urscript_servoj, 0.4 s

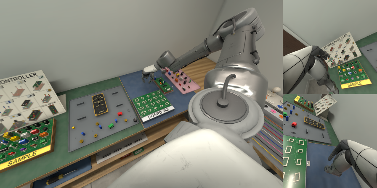R joints 77 92 -122 98 -2 17 82, 556 -467 98, 3 2 -100, 77 64 4, 10, tips 15 32 135, 17 69 136, 7 47 80, -10 44 71. L joints 52 73 -16 126 73 -100 54, 580 345 417, 0 0 -100, -100 0 0, 104, tips 9 10 133, 25 -112 135, 6 -113 135, -11 -113 131. Torso joints 820. Base. Head -39 48. Camera 116 -50 636, 51 -42 -75, -63 -77 0
servoj([1.3376, 1.6071, -2.1303, 1.7180, -0.0398, 0.2945, 1.4230]) # right
rq_move(230) # right
set_thumb([0.015, 0.032, 0.135]) # right
set_index([0.017, 0.069, 0.136]) # right
set_middle([0.007, 0.047, 0.080]) # right
set_ring([-0.010, 0.044, 0.071]) # right
servoj([0.9127, 1.2819, -0.2826, 2.2029, 1.2816, -1.7414, 0.9402]) # left
rq_move(0) # left
set_thumb([0.009, 0.010, 0.133]) # left
set_index([0.025, -0.112, 0.135]) # left
set_middle([0.006, -0.113, 0.135]) # left
set_ring([-0.011, -0.113, 0.131]) # left
set_torso([0.820])
set_base([0.000, 0.000, 0.0000])
set_head([-0.6860, 0.8436])

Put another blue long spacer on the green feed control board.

servoj([1.4181, 1.5764, -2.1969, 1.9710, -0.1216, 0.0425, 1.5352]) # right
rq_move(231) # right
set_thumb([0.015, 0.031, 0.135]) # right
set_index([0.017, 0.070, 0.136]) # right
set_ring([-0.011, 0.043, 0.071]) # right
set_base([0.000, 0.000, -0.0003])
set_head([-0.6842, 0.8436])
